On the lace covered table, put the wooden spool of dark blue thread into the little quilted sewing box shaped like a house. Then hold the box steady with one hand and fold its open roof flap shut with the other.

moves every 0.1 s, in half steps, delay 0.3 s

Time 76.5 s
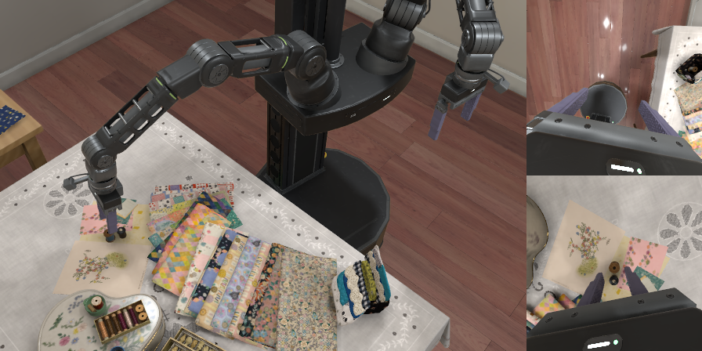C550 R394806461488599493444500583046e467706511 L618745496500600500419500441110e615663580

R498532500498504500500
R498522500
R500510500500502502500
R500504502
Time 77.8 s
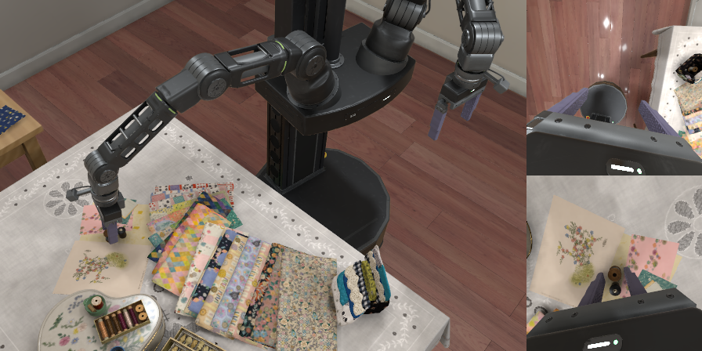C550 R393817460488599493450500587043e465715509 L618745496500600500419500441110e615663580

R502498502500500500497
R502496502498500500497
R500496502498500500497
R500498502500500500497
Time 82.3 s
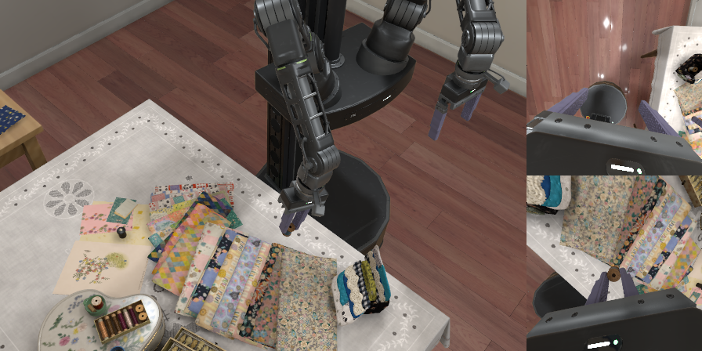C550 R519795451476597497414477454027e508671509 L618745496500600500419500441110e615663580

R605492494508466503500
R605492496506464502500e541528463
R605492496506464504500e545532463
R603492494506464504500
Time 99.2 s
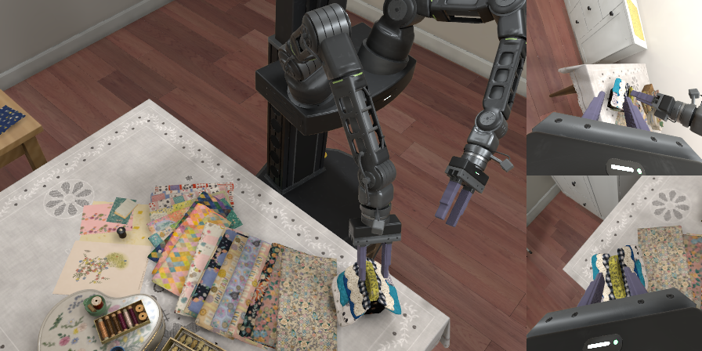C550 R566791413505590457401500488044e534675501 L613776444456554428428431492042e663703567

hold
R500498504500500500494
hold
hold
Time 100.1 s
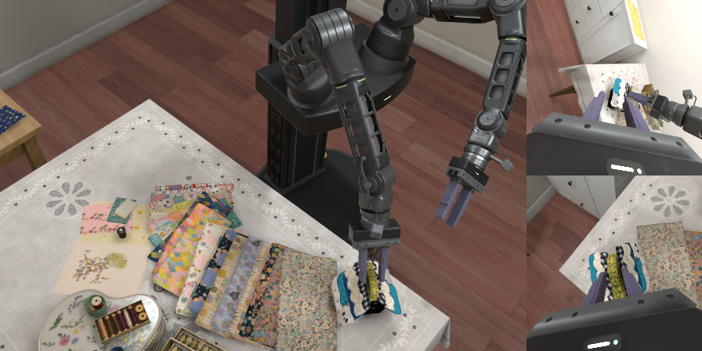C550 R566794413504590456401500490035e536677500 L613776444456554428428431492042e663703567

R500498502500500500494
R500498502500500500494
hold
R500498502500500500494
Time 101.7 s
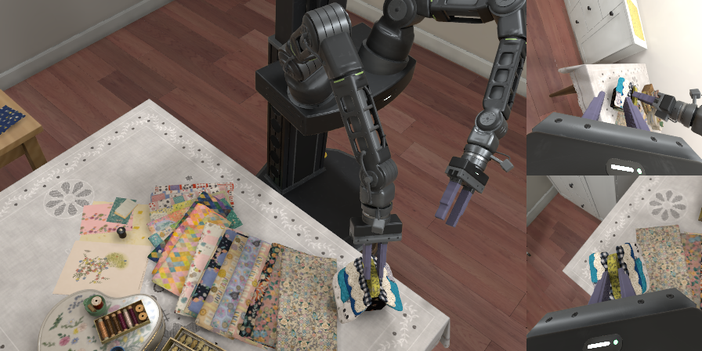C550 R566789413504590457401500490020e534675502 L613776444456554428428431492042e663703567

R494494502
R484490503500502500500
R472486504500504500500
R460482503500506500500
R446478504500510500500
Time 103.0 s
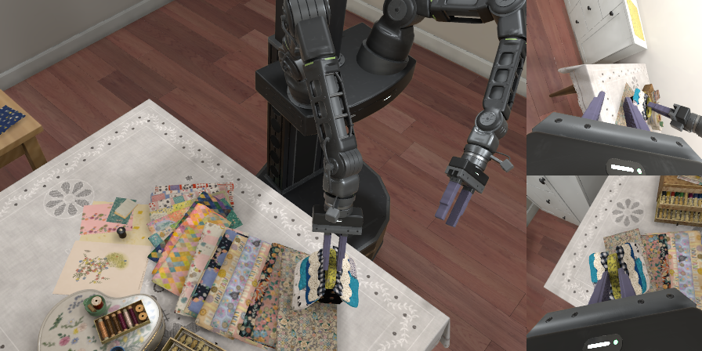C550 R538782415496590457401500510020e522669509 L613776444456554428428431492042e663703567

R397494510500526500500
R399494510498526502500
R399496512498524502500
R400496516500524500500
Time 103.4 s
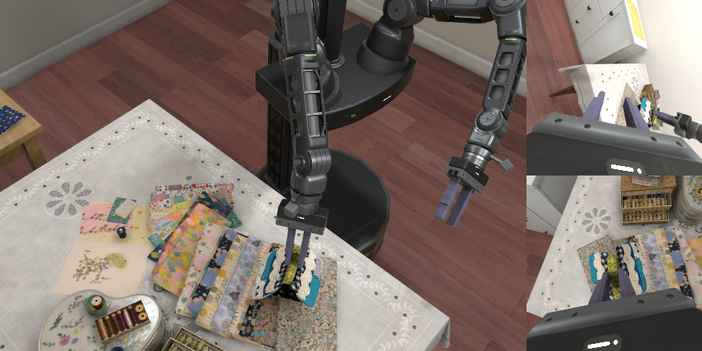C550 R515782417487590459404500529020e516668512 L613776444456554428428431492042e663703567

R400494518500526500500
R400494522500528502500
R400494526500526502500
R402496529500526500500
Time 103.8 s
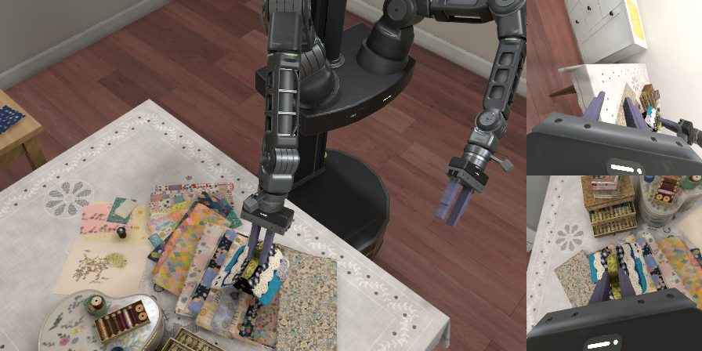C550 R493781419480590461412500547020e512668513 L612776444456554428428431492042e663703567

R402494529500526500500
R402494529500526500500
R404496529498528502500
R403496531500528502500
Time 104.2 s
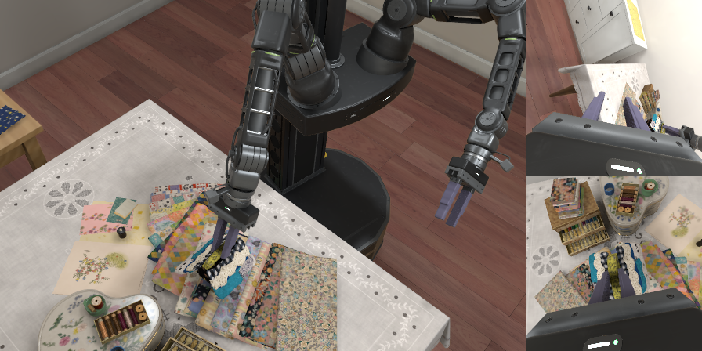C550 R471781424472590466423500564020e508669513 L612776444456554428428431492042e663703567

R404494529500526500500
R404496527500526500500
R406496525500524502500
R408496519500522502500
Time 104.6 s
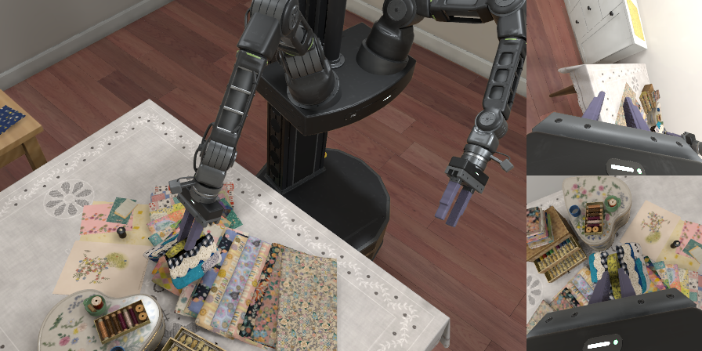C550 R447780431465590474440500580020e504672510 L612776444456554428428431492042e663703567

R411498513498520502500
R413498507498518502500
R417498504500516500500
R420500502500516500500
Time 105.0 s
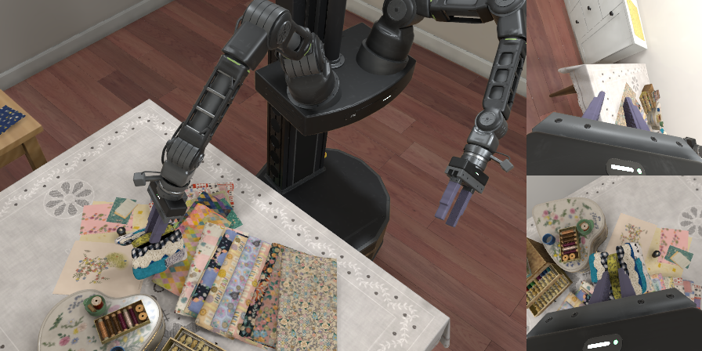C550 R426780435461590481455500589020e499678505 L612776444456554428428431492042e663703567

R422504502498514502500
R428510500498512502500
R438520499500510502500
R456534497500506502500
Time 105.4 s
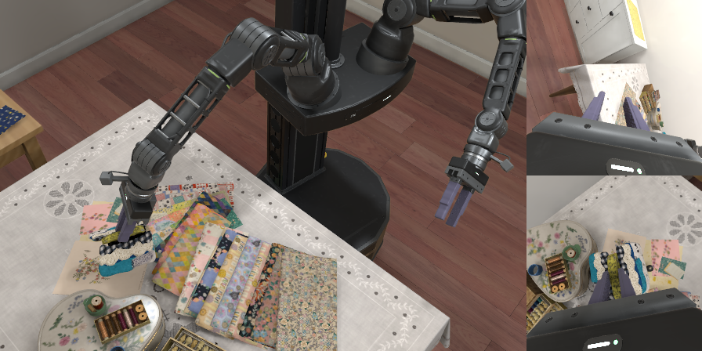C550 R408781436459590486467500594020e491689499 L612776444456554428428431492042e663703567

R468540496500504500500
R480536496
R490530499
R498520500498500502500
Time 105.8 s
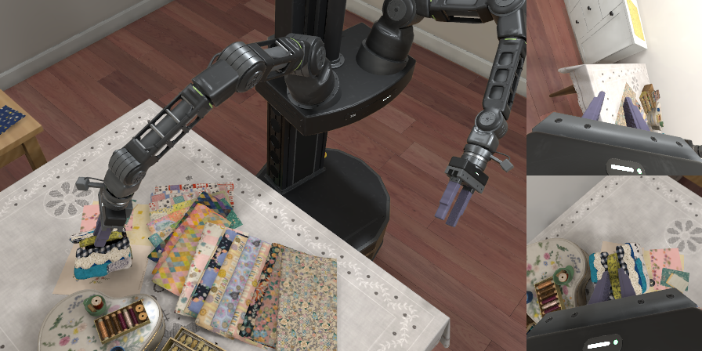C550 R396786435458590488473500596020e486699496 L612776444456554428428431492042e663703567

R500512502498500500524
hold
R500502504500500500500
hold
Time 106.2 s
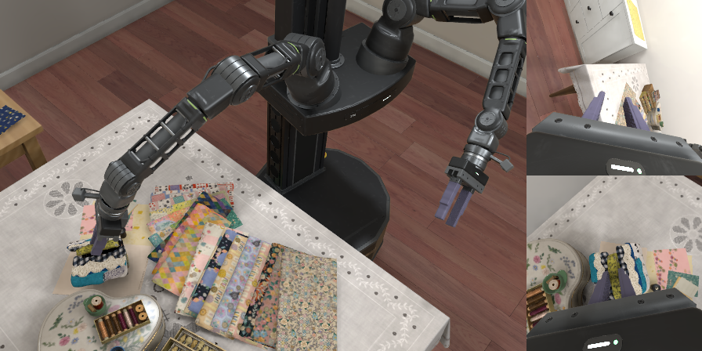C550 R393794434458590489474500597020e483706495 L612776444456554428428431492042e663703567

hold
R502496502
hold
hold
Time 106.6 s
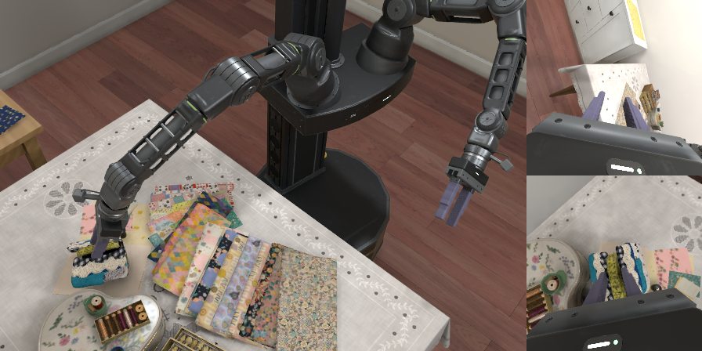C550 R393795434458590489474500596041e482706495 L612776444456554428428431492042e663703567

hold
R504490504500500500540
R510480505500500500540
R515464507500500500540
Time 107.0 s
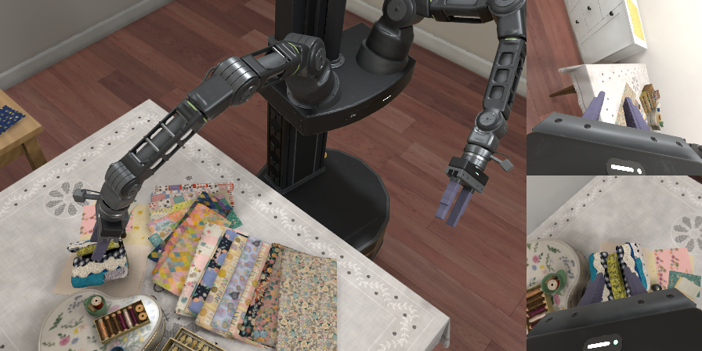C550 R393794434458590489474500596044e483706495 L612776444456554428428431492042e663703567

R523450510500500500540
R531434510500500500538
R535424511
R535424513
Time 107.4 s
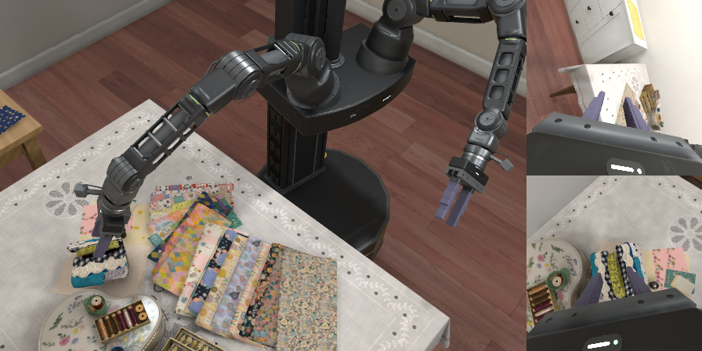C550 R395789435458590489474500596056e484702495 L612776444456554428428431492042e663703567

R533428513
R529438510
R523452510
R514472505
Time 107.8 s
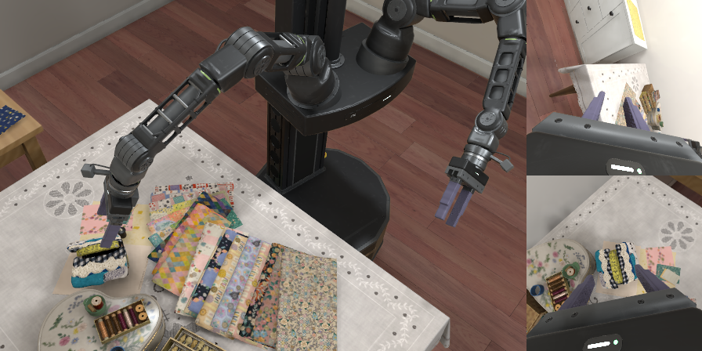C550 R403773437457590488474500596090e490689499 L612776444456554428428431492042e663703567

hold
hold
hold
hold
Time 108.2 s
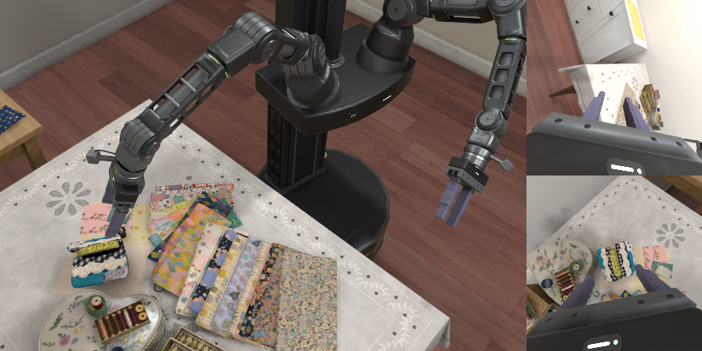C550 R407765438458590489474500596090e494683503 L612776444456554428428431492042e663703567

hold
hold
hold
hold
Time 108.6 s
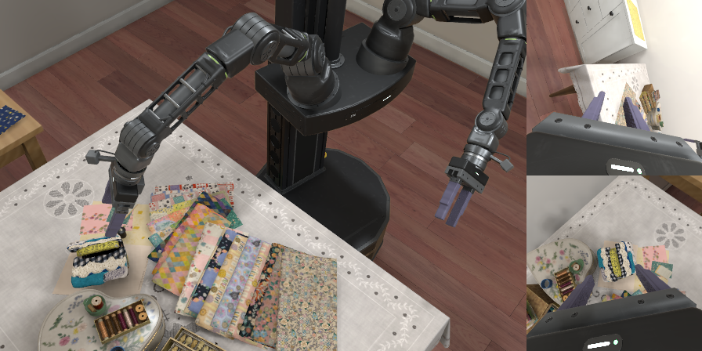C550 R407765438458590489474500596090e494683503 L612776444456554428428431492042e663703567

hold
hold
hold
hold
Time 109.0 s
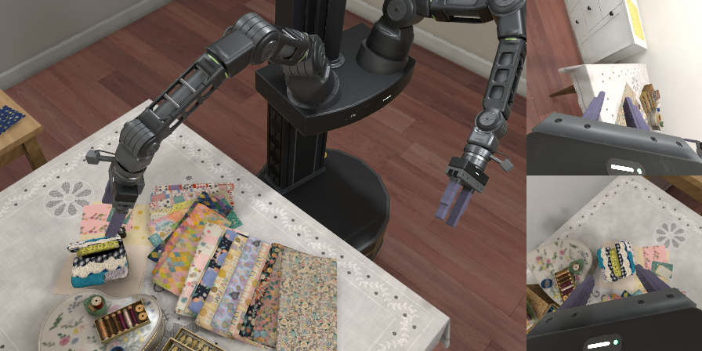C550 R407765438458590489474500596090e494683503 L612776444456554428428431492042e663703567

done
